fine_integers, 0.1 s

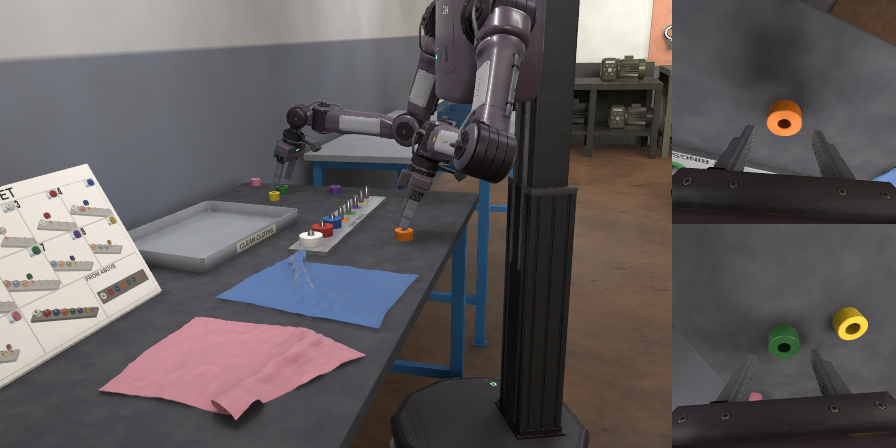R 516 -519 851, 29 -18 -94, 53 85 0, 60. L 231 23 849, 34 -5 -94, 15 99 0, 65. Base. Camera 517 1521 1280, -8 -96 -28, -100 9 -3
51597,-51916,85086,7764,26919,-1355,6047,23071,2341,84921,2143,27861,-402,6518,0,0,0

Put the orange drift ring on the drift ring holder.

51601,-51926,85087,7765,26920,-1353,6047,23081,2361,83835,2135,27848,-425,5918,-6,3,1
